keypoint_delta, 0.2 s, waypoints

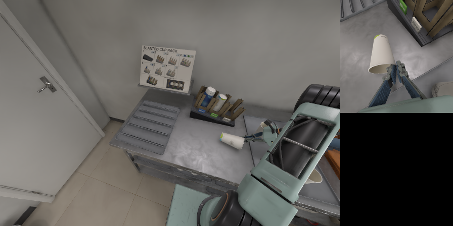R 485 660 383, -52 80 31, 52 0 85, 5. Base. Head 17 47. Camera 1570, 0 73 68, 100 0 0

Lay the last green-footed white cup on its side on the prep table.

R500500500479500465521500533 B500500500
